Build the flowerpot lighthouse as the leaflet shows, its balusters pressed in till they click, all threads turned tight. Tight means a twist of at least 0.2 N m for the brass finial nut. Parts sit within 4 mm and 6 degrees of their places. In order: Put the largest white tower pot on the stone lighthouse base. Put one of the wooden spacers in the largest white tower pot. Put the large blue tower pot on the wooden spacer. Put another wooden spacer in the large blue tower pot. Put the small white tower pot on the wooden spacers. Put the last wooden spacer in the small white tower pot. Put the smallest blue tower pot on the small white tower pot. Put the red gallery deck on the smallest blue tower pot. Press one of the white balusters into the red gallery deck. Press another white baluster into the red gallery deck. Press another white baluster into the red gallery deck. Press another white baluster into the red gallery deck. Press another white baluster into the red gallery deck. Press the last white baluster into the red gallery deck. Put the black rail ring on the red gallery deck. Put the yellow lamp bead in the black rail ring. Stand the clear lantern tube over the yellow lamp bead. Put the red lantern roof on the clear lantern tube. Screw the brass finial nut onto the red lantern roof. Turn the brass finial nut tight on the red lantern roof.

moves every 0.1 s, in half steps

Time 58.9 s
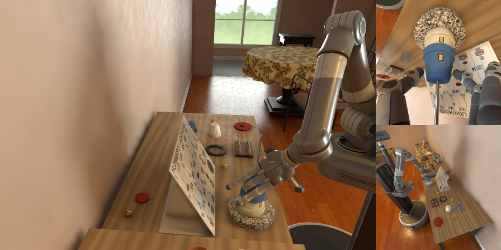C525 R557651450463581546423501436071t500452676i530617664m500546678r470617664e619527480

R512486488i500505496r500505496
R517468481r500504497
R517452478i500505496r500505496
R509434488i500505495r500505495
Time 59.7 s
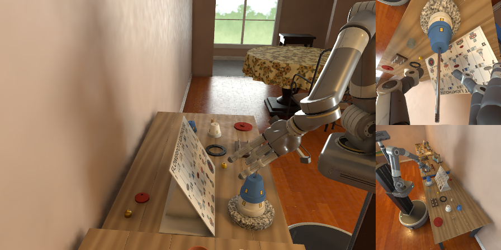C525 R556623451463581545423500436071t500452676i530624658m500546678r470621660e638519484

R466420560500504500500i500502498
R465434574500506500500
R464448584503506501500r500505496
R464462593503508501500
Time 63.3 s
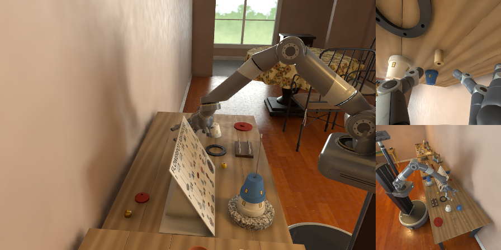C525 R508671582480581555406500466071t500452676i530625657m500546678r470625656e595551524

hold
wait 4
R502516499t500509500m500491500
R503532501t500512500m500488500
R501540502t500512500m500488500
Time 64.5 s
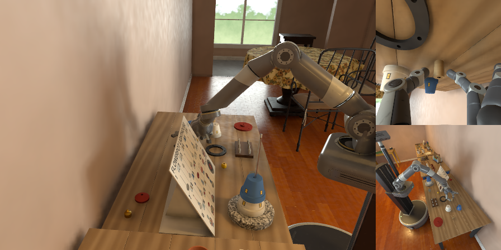C525 R509680583480581555406500466041t500466676i530625657m500530678r470625657e592557525

Rt500508498i500495504m500489497r500497502
Rt500502500i500499500m500497500r500502498
Rt500505499i500499501m500493498r500501499
Rt500499501m500505502r500505496
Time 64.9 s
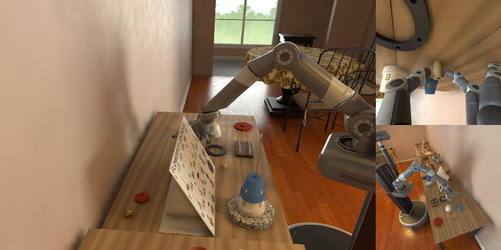C525 R509681582480581555406500466031t500470675i530619662m500524677r470620661e591557525

Rt500503501i500506495m500497501
Rt500503501r500504496
Rt500504500
Rt500505500m500495500
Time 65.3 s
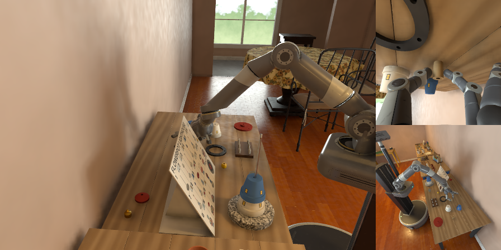C525 R509681582480581555406500466026t500473676i530623658m500522678r470624658e591557525

Rt500505500m500495500
Rt500505500m500495500
Rt500502499m500496498r500499501
Rt500505498i500497502m500490496r500494505
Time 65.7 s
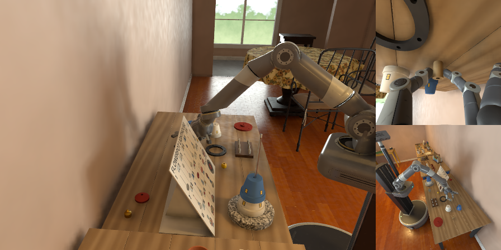C525 R509681582480581555406500466022t500476676i530624658m500520679r470624657e592557525

Rt500509497i500493506m500485494r500493506
Rt500509497i500490508m500486495r500492506
Rt500510496i500492506m500486495r500492506
Ri500494504r500492506
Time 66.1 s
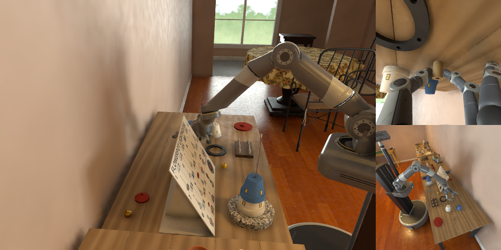C525 R509681582480581555406500466020t500476676i530612668m500519677r470616664e591557525

Ri500497502r500492505
Rr500492505
Ri500502499r500492505
R500492500r500492505
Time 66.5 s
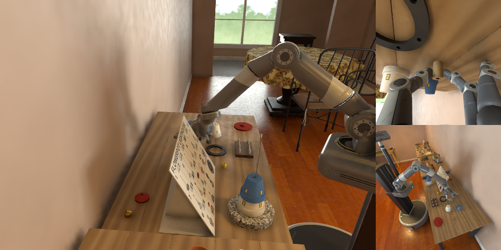C525 R509681582480581555406500466019t500476675i530606672m500519677r470607669e591557525

R501476497r500492505
R501456495r500492504
R503436489
R508422482
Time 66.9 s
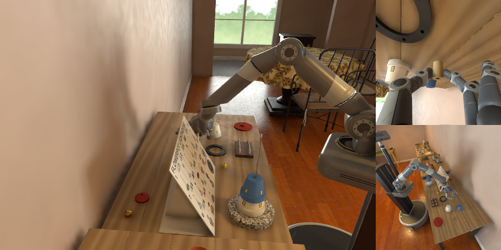C525 R509672581480581555406500466019t500476675i530608670m500519677r470597675e595551524

R511408475r500497501
R511400472
R509398469
R511398468
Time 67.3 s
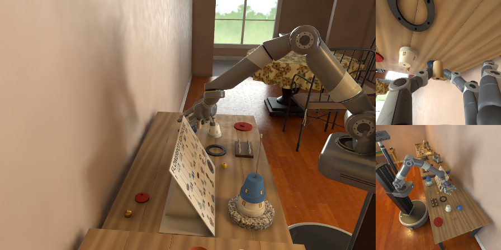C525 R511651575480581555406500466019t500476675i530608670m500519677r470594676e605540519

R513396467
R514396464
R513400460
R514404452
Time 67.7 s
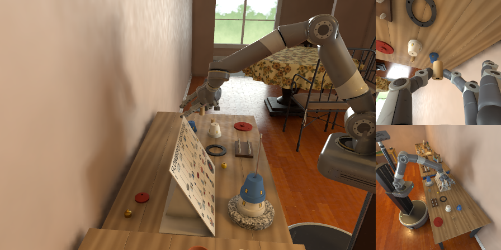C525 R514631568480581555406500466019t500476675i530608670m500519677r470594676e616530513

R517406446
R518412440
R520418432
R520430421
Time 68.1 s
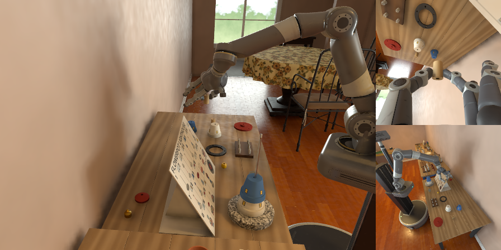C525 R519609554480581555406500466019t500476675i530608670m500519677r470594676e627524505

R524442411
R526452406
R525460401
R527464400
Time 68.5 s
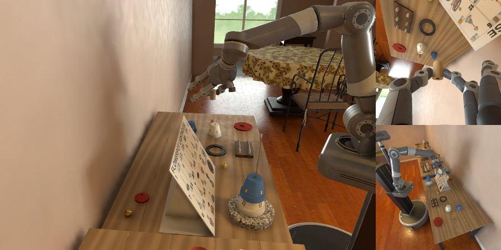C525 R524597533480581555406500466019t500476675i530608670m500519677r470594676e635520498

R527464400
R527464400
R527466400500500500500
R529468399
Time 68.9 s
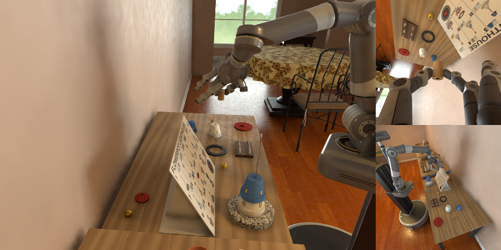C525 R531590511479581555406500465019t500476675i530608670m500519677r470594676e640518493

R531468400499500498500
R533474399
R534482401
R538490399
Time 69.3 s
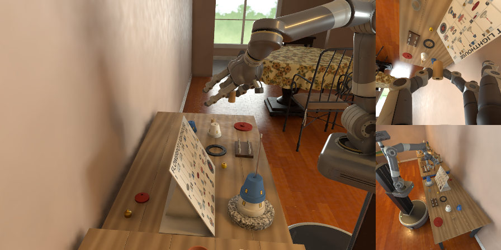C525 R538584489479581555406500465019t500476675i530608670m500519677r470594676e643518490

R540498399500498500500
R544508402
R546514405
R545520411
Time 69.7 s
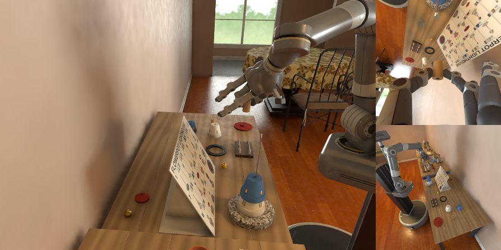C525 R548585467478581555407499464019t500476675i530608670m500519677r470594676e643518486

R539522421
R535524433
R527524447
R519524465
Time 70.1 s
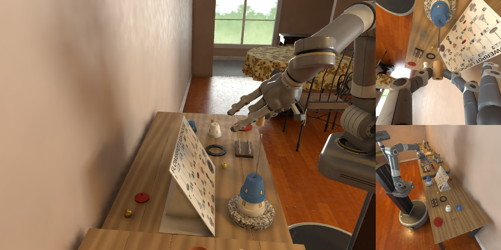C525 R556590452479581555407500464019t500476675i530608670m500519677r470594676e640519483

R509526483
R502520496
R501510502
hold
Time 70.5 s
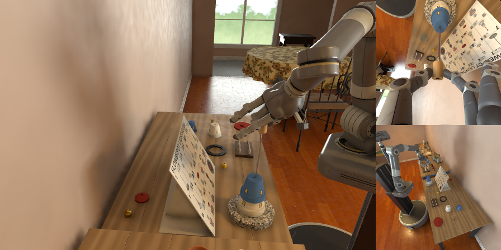C525 R557594450479581555407500465019t500476675i530608670m500519677r470594676e639519482

hold
hold
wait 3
R497502499
R496506500
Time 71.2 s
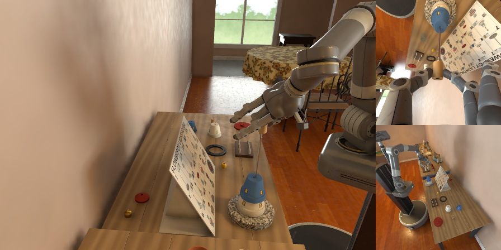C525 R557594450479581555407500464019t500476675i530608670m500519677r470594676e639519482

R496508500
R498508501
R500508500e494500506
R500510500e494500506
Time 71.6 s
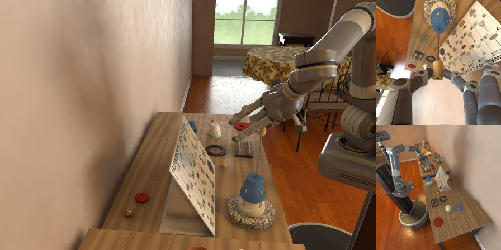C525 R556596450479581555407500464019t500476675i530608670m500519677r470594676e637519482

R500510500e497500502
R500504500500498500500e501500502
hold
hold
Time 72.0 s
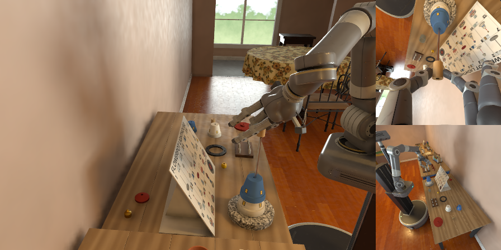C525 R556597450479581555407500464019t500476675i530608670m500519677r470594676e637520483

hold
R502514499
R500528500
R500544500
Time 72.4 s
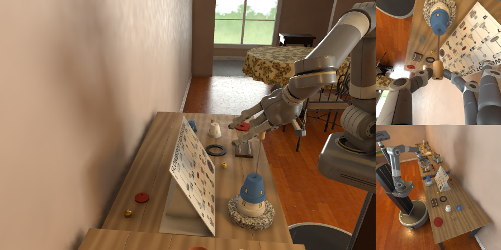C525 R556600450478581555407500464019t500476675i530608670m500519677r470594676e636520482

R500558500
R500570500
R500578500
R500582500
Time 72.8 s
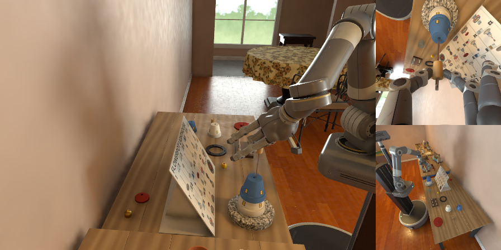C525 R556615450479581555407500464019t500476675i530608670m500519677r470594676e630522481

R500582500
R501574502
R501564502
R500552500
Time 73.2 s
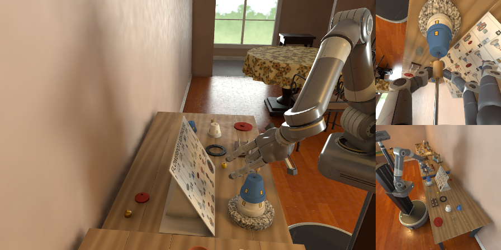C525 R556632450479581555407500464019t500476675i530608670m500519677r470594676e623525479

R500542500
R500530500
R500518500
R500508500
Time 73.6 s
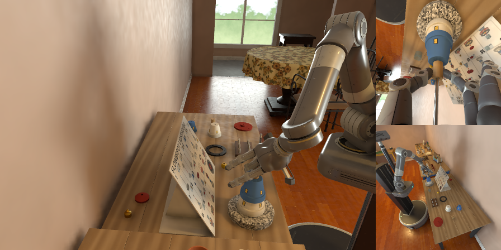C525 R556639450479581555407500464019t500476675i530608670m500519677r470594676e619528478

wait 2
Rt500508498m500490497
Rt500503499m500497499
Rt500499500m500501500
Rt500498500m500502500
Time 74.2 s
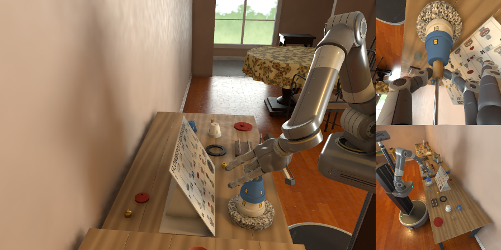C525 R556639450479581555407500464021t500475676i530608670m500520678r470594676e619528478

R500500500t500497500m500503500
Rt500496500m500504500
Rt500487500i500508494m500513500r500514493
Rt500481500i500512491m500520500r500517491
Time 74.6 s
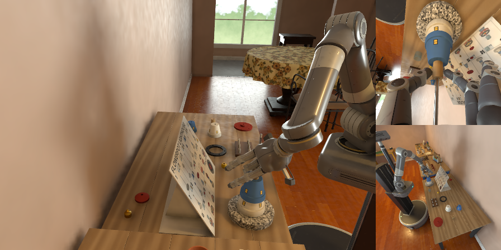C525 R556639450478581555407500464031t500470676i530609669m500525678r470596675e619528478

Rt500484500i500512491m500518500r500517490
Ri500509493r500516489
Rt500496500i500506495r500514490
Ri500504496r500511492
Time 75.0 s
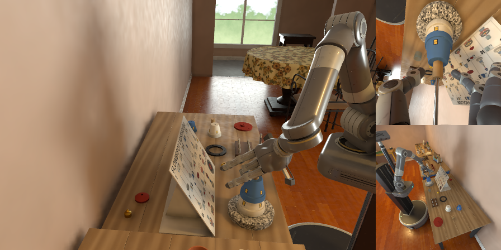C525 R556639450478581555407500464063t500456676i530621660m500542678r470616664e619528478

R502498499r500506495
R506490490i500502498
R508478482
R509462481i500503497r500502498
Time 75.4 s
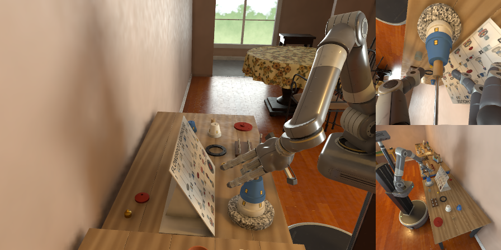C525 R557637448478581555407500464064t500455676i530621660m500543678r470623659e620527478

R508446490i500505496
R502432520503502501500r500503497
R495424547i500504496
R489422564503502501500i500501499
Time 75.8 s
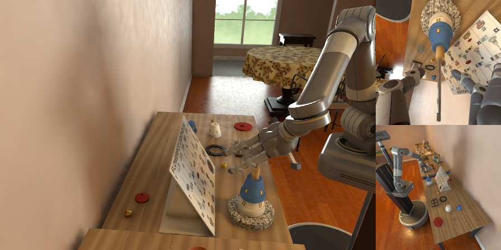C525 R558625449478580555407500464064t500455676i530624657m500543678r470622659e629523481

R486424574505502501500
R485434581505502501500
R482444587505502501500
R482458595505502501500
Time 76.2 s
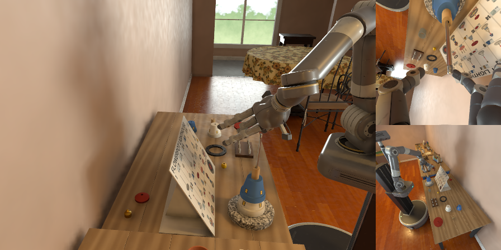C525 R554608469478579558406500465064t500455676i530625657m500543678r470622659e641518486

R479472598505502501500
R477486602505502501500
R478496604505502501500
R480508603505502501500
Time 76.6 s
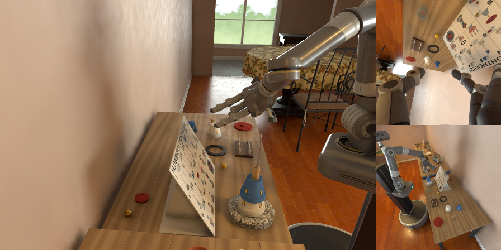C525 R550604488479577560406500466064t500455676i530625657m500543678r470622659e647517489

R480516603504502502500
R479522601504502502500
R481526602504502502500
R483532601504500502500
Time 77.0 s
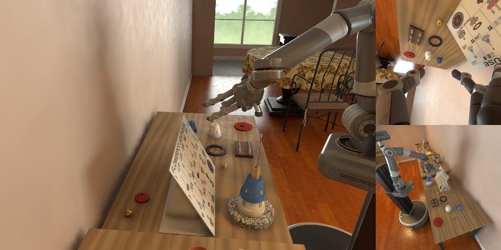C525 R544609514479575563405500468064t500455676i530625657m500543678r470622659e646517492

R485534600504500502500
R485536597505500501500
R486540594
R489542595504500502500
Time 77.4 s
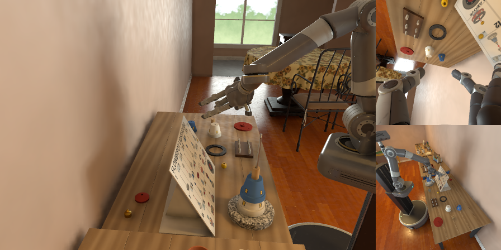C525 R541617536479573565405501469064t500455676i530625657m500543678r470622659e641518496

R489544595504502502500
R489548595
R491550594504500502500
R492550593
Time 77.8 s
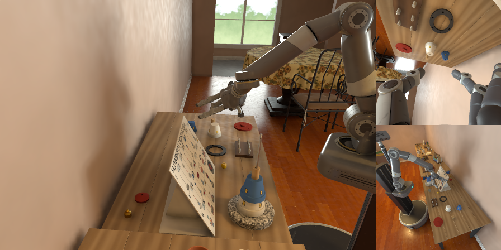C525 R539627557479571567405500470064t500455676i530625657m500543678r470622659e633521502

R491550591
R492552593501500502500e462524546
R494554592503500501500
R496554591
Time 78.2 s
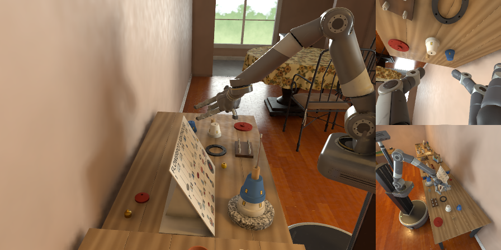C525 R537638578479570568404501471064t500455676i530625657m500543678r470622659e624526511

R495556589
R496558588
R498558583
R500554574
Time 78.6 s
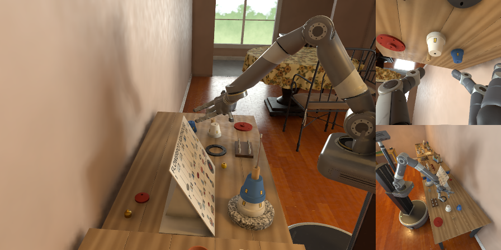C525 R537651598480570568404501471064t500455676i530625657m500543678r470622659e615533522

R497550562
R498546548
R498542532
R498534515
